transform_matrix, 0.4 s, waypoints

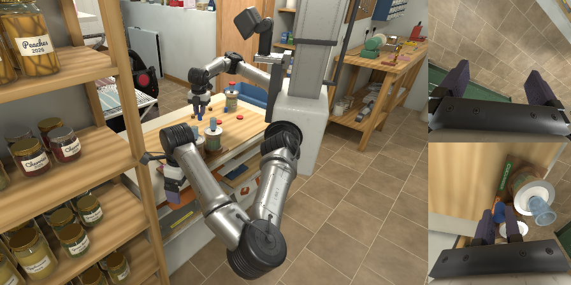R 441 -55 209, 0 0 -100, -100 -2 0, 20. L 299 449 223, 0 0 -100, 0 -100 0, 94. Base. Camera 27 944 756, 27 -79 -56, -95 -32 0
right matrix: 0.024 -1.000 0.002 0.441 -1.000 -0.024 -0.003 -0.055 0.003 -0.002 -1.000 0.209; gripper: 0.020
left matrix: 1.000 0.001 -0.001 0.299 0.001 -1.000 0.001 0.449 -0.001 -0.001 -1.000 0.223; gripper: 0.094
base: 0.000 0.000 0.000

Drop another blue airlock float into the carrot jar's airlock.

right matrix: 0.023 -1.000 0.004 0.423 -1.000 -0.023 0.001 0.039 -0.001 -0.004 -1.000 0.248; gripper: 0.009
left matrix: 1.000 0.001 0.000 0.299 0.001 -1.000 0.000 0.449 0.000 0.000 -1.000 0.223
